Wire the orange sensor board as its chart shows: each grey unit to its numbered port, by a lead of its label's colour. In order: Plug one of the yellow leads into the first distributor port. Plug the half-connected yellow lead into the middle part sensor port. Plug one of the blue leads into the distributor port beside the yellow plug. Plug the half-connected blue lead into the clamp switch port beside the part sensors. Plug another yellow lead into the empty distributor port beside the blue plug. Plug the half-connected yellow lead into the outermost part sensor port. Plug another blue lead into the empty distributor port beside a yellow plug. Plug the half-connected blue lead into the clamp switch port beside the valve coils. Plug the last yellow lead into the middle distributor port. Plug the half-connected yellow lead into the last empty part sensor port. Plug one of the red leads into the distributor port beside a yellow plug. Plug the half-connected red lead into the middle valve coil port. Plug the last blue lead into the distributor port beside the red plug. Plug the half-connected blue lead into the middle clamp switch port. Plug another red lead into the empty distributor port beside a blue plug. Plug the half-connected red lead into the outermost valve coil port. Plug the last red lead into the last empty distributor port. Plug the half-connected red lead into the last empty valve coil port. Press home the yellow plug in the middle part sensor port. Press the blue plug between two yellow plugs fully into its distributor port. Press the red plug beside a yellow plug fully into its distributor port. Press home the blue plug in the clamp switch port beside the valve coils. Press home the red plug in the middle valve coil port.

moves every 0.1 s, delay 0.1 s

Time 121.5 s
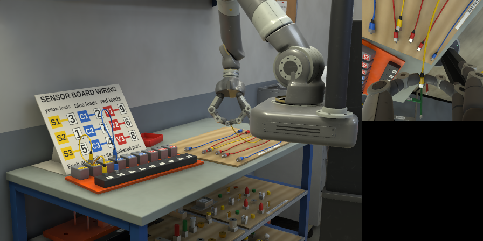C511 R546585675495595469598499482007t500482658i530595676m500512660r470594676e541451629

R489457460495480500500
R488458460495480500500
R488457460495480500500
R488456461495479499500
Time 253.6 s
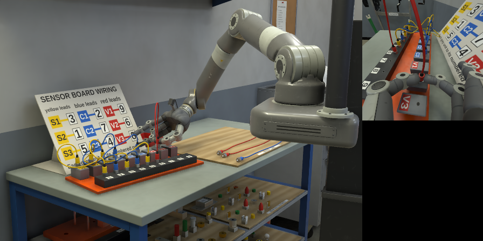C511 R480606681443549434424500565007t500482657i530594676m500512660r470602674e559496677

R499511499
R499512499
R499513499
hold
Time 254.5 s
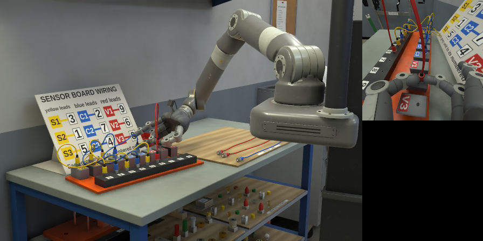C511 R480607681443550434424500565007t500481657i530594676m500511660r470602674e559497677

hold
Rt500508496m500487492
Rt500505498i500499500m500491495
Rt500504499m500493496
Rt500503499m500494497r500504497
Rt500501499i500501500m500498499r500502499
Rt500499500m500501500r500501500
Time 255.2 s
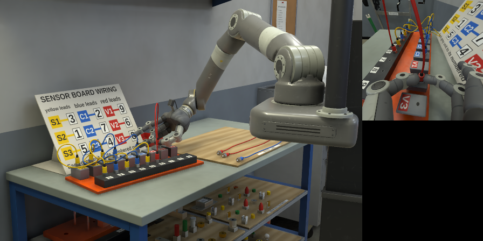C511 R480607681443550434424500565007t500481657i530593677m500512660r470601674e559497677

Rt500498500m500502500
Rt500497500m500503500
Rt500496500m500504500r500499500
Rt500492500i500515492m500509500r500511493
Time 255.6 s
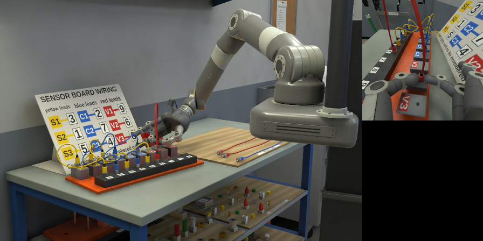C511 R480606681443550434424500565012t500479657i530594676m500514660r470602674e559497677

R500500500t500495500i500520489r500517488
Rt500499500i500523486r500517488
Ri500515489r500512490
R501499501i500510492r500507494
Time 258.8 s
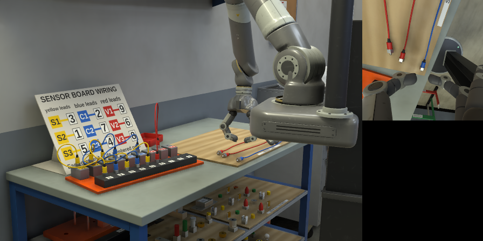C511 R559603671494599484589497454024t500475657i530624657m500523661r470623659e547450634

R500501499500509500500
R500500500500505500500
R500500500
hold
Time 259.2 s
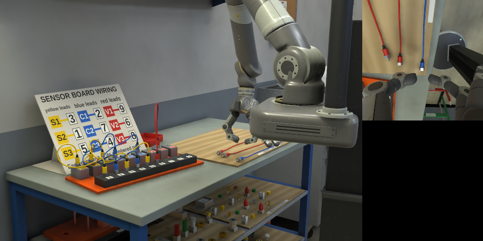C511 R559603671492598485581497442024t500475657i530624657m500523661r470623659e546450634

R500500500500500500500
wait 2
R500507500498500501500
R499514500497501502500
R499521500496501503500
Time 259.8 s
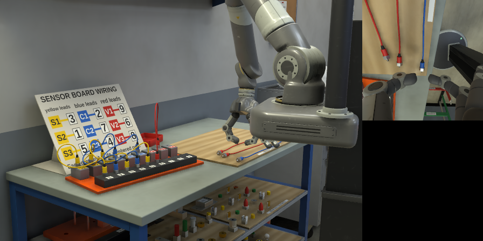C511 R559605671491598483581497441024t500475657i530624657m500523661r470623659e546451636

R500524500496501504500e505517527
R500522499e505516523
R500519500499501501500
R500515500
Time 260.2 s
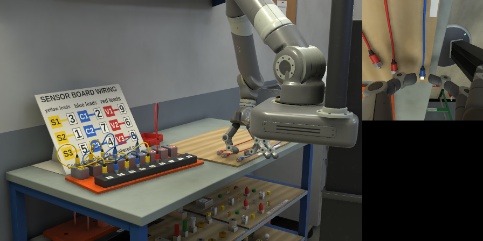C511 R558615671487597478580497441024t500475657i530624657m500523661r470623659e547459646

R500512499
R500509500
R501507500
hold
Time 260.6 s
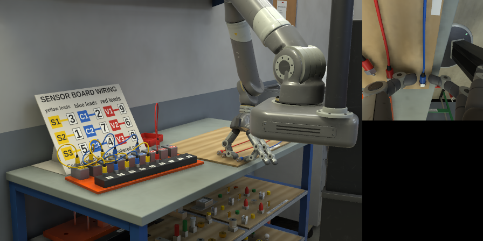C511 R558620671487597478580497440024t500476657i530624657m500522660r470623659e546463651

hold
Rt500503501m500496500r500502498
Rt500504501
Rm500496500
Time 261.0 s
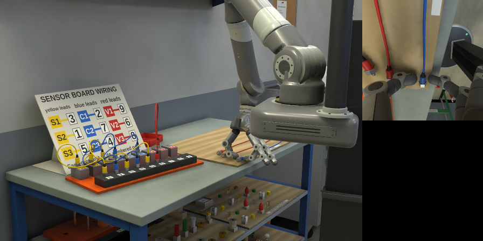C511 R558620671487597479580498440021t500477657i530624657m500521659r470622659e546463651

Rt500503501m500496501
Rm500496501
Rt500502501m500496501
Rt500503501m500496501
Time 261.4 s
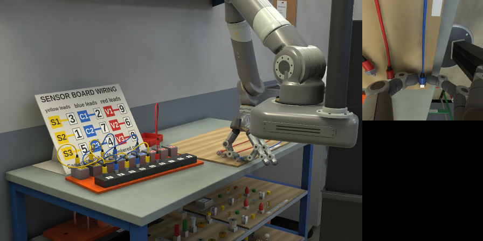C511 R558620671487597479580498440013t500480657i530624657m500516660r470622660e547463651

Rt500503501m500496501
Rt500499500m500498499
Rt500503498i500497502m500493496r500499500
Rt500506497i500493506m500488493r500496504
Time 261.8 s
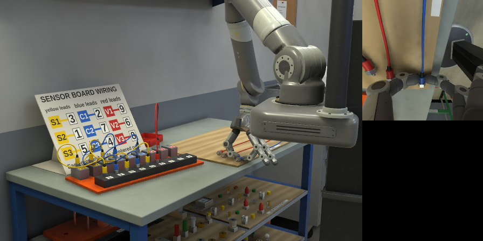C511 R559620671487597479580498440010t500481657i530624658m500514660r470622660e547463651

Rt500507497i500493506m500487493r500493506
R500501499t500508497i500492506m500487493r500493505
R500499499i500492506r500493505
R500495499i500492506r500493504
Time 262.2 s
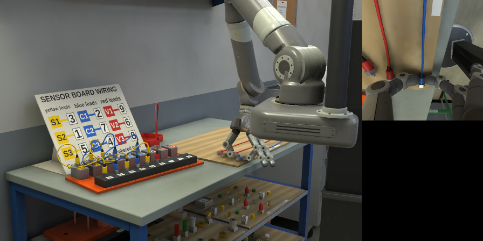C511 R558620671487597479580498440007t500482656i530615665m500512658r470613667e547463651

R500489499t500507498i500492505m500489495r500493505
R500485500t500504499i500493504m500493498r500492505
R500482500t500503499i500496502m500495498
R500481500i500495503r500499500
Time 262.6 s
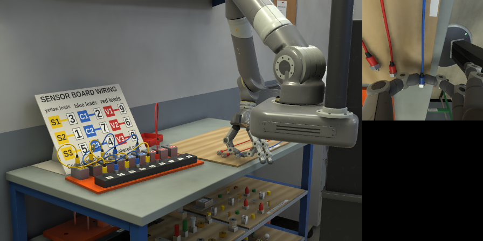C511 R559615671487597479580498440008t500482657i530605671m500513660r470604673e547460648

R500485500i500494503m500494497r500499500
R500490500r500498501
R500495500r500496502
Ri500497501
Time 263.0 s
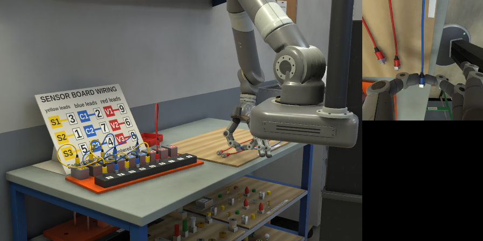C511 R558609671487597479580498440008t500482657i530599675m500513660r470601674e548456643

Ri500496501
Ri500496501r500498501
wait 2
R502491500499495501500
R504481500498490502500
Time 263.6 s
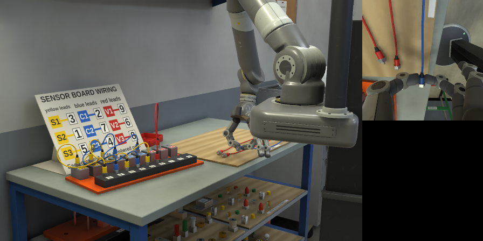C511 R559609671487597478581497441008t500482657i530594676m500513660r470598675e547456643

R505470501496484503500t500504498m500493497r500499500
R507461501494479503500t500505497m500492496
R509451502492473503500t500506497m500490495r500498500
R511444502490469503500t500507496m500489494r500498501
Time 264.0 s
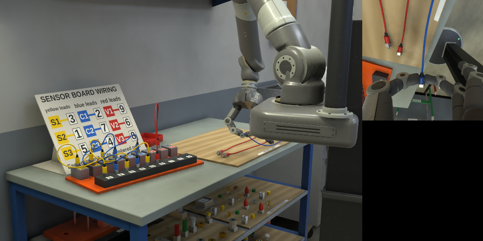C511 R561594671490594469594498465008t500482657i530594676m500513660r470597675e552450638

R512441502489468502500t500508496m500488493
R512441501489468500500t500509495m500487492
R511441501489467499500
R511441502489467498500t500510495m500486492
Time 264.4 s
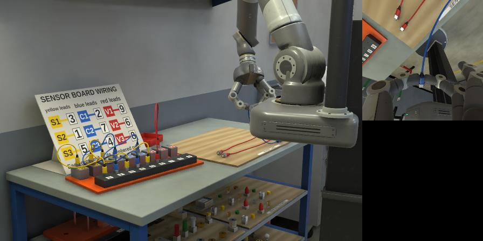C511 R567568671507589455599499513007t500482657i530594676m500512659r470595676e559442629

R511442504489466496500m500486493
R512444507490465495500
R515447513491463494500
R518450520492460493500
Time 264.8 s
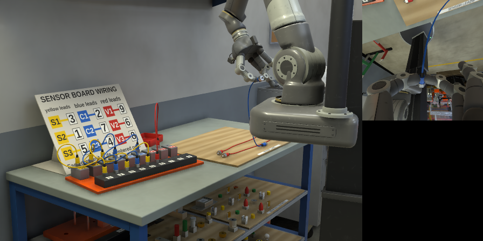C511 R573543673535582455579499561006t500483657i530594676m500512660r470595676e563437621

R520457528494458493500
R522464535496458494500
R524472541497459495500
R525479545499460496500
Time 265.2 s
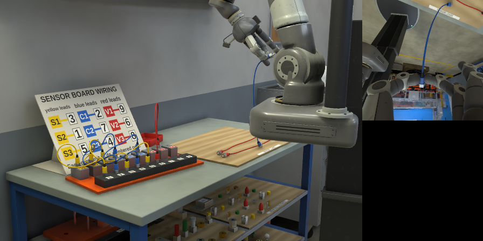C511 R583525687562576481529500596006t500483657i530594676m500512660r470595676e566434614

R522485547500461497500
R518487548500462497500
R507489548501464498500
R496492547501467500500
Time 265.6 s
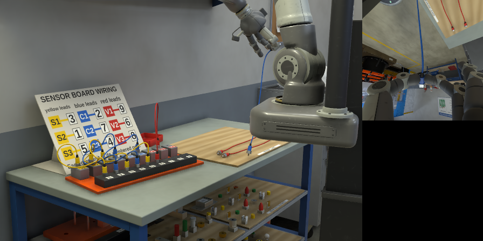C511 R592518709566573518473501596006t500483657i530594676m500513660r470595676e572432609

R485494543501472500500
R476495538501476501500
R469498532501480501500
R466499528501484501500
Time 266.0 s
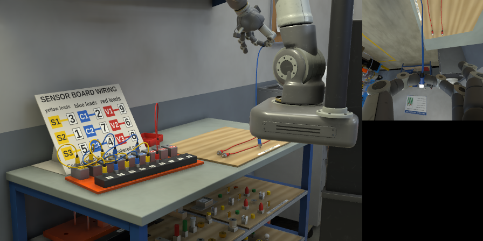C511 R585516727554574541439501579006t500483657i530594676m500513660r470595676e574431608

R464500526500487501500
R464501525499488502500
R464501524499488502500
R464500523500488501500
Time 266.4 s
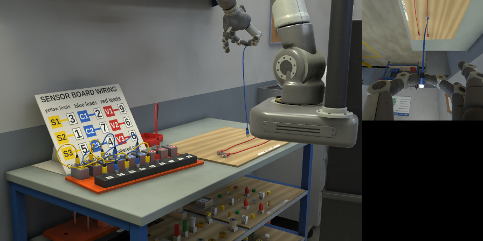C511 R569516738544575550425501566006t500483657i530594676m500513660r470595676e569433614

R464502523500487501500
R464504522499486502500
R467507520499483502500
R468512516498479502500
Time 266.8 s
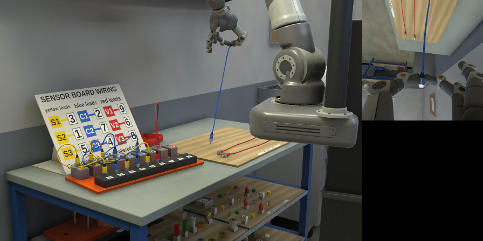C511 R553517748532576556413501549006t500483657i530594676m500513660r470595676e564436620

R472519510497475502500
R476525505496472502500
R483528498495470502500
R487530493494470502500
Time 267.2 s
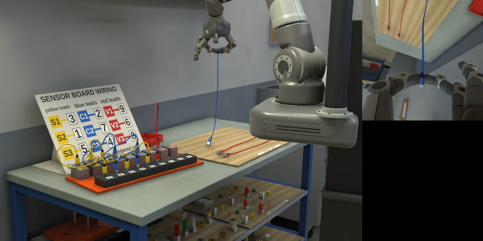C511 R541526752509580559401501514006t500483657i530594676m500513660r470595676e566437624

R490528486494470501500
R491525478493471500500
R492523472492471499500
R493522464491470498500
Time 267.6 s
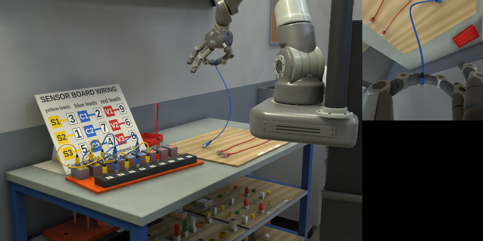C511 R536538745485586550405501470006t500483657i530594676m500513660r470595676e576437626

R494522458491469497500
R493523453491467495500
R493525448491465493500
R492526445491463491500
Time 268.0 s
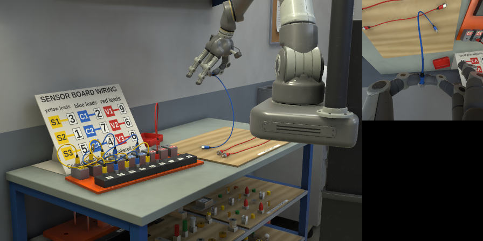C511 R533548726473592528430501429006t500483657i530594676m500513660r470595676e584436627

R493526445492462490500e506502504
R493527444494462489500e502502504
R493527445496463488500
R492527445497463487500
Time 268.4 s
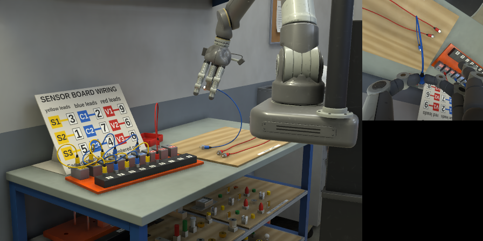C511 R530560702479598506479501402006t500483657i530594676m500513660r470595676e586437627

R491528447499463486500
R491533452502464486500
R489538459504465485500
R487541471505469485500
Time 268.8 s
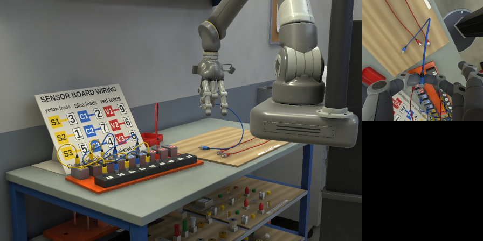C511 R527573680499600501534501406006t500483657i530594676m500513660r470595676e581437628

R485541486507476486500e465517523
R485539493509482486500e458521521
R482532490513487484500e450523514
R477525486516491483500e445526510
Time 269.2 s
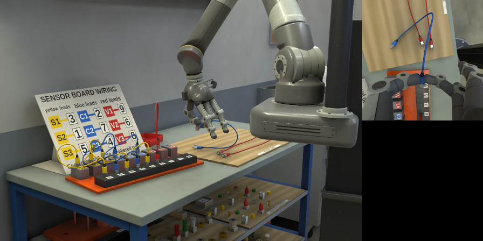C511 R521591674518597514565499424006t500483657i530594676m500513660r470595676e565444637

R473519483518494482500e440532507
R472513480520498480500e436540502
R471508478521500480500e433545495
R473506477520501482500e434545483
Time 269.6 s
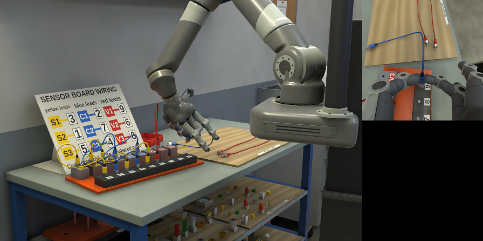C511 R510598667542581540570499429006t500483657i530594676m500513660r470595676e540458640

R475506478518501483500e437543471
R477507479515501486500e447540468
R479509479511500490500e461534473
R484509483506500495500e475524481
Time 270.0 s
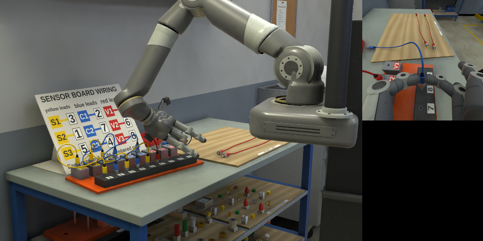C511 R499600658558559556570500428006t500483657i530594676m500513660r470595676e515476630

R489506489t500508496m500487494r500499500
R493504493t500505497i500499501m500492496
R496503496501500500500t500504498m500493497
R498502497
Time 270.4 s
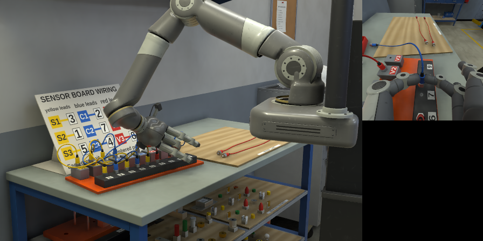C511 R495603653560555558570500428007t500483657i530594676m500513660r470594677e508483625

Ri500501500
Ri500501500
R500500500
R499500500500500499500
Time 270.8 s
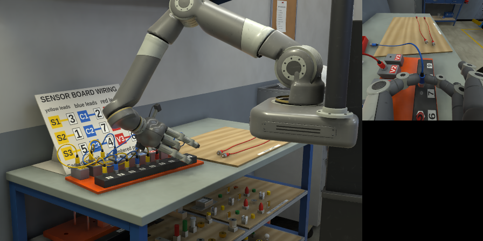C511 R494603653560555559570501428007t500482658i530595676m500513660r470594677e507483624

hold
hold
hold
R498504496
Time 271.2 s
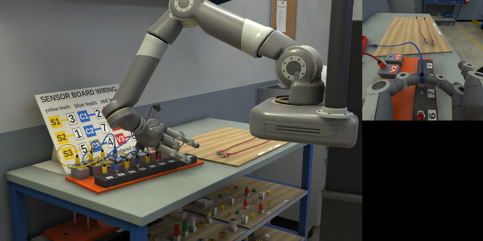C511 R494603653560554558570500428007t500482658i530595677m500513660r470594677e507484624

R497508493
R497508495
R499506498
R500505499
